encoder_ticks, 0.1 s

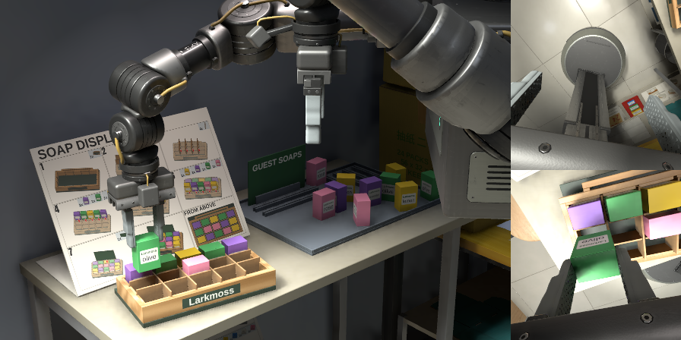R joints 90 3 -113 55 -70 12 19, 630 -114 148, 0 -1 -100, -81 -58 0, 43. L joints 128 9 -86 132 -69 34 -140, 314 53 427, 0 0 -100, 0 -100 0, 110. Torso joints 881. Base. Camera 259 1253 821, 11 -92 -36, -99 -11 -2
3067,2086,759,2677,1246,2189,2260,43,3506,2153,1068,3549,1260,2432,461,110,881,0,0,2048

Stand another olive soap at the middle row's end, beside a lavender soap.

3061,2075,754,2652,1254,2193,2250,39,3506,2152,1068,3549,1260,2432,461,110,881,0,0,2048
